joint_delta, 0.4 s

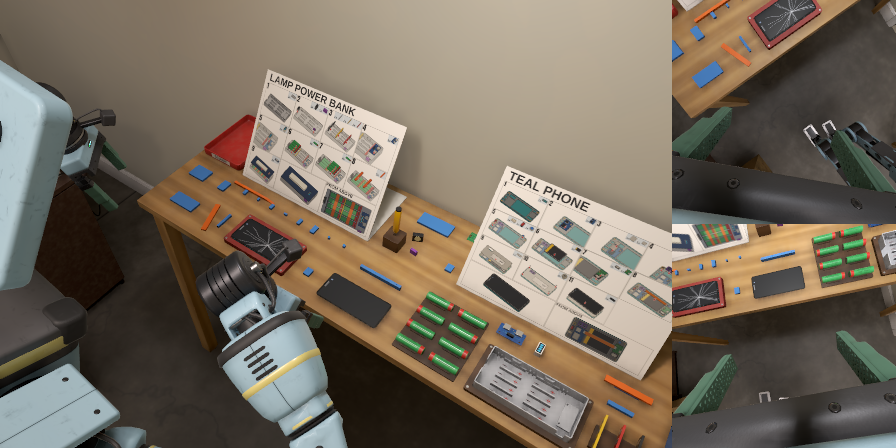R joints 89 62 -50 138 71 -98 61, 430 -259 283, 50 5 -86, 9 -100 -1, 110. L joints 90 55 -48 127 87 -98 22, 427 216 282, 25 -24 -94, -71 -71 -1, 110. Torso joints 454. Base. Camera 77 -662 1075, 51 43 -75, 63 -78 -1

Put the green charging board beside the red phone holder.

R500501500499500501498500 L501498499499500499500500 B551448504
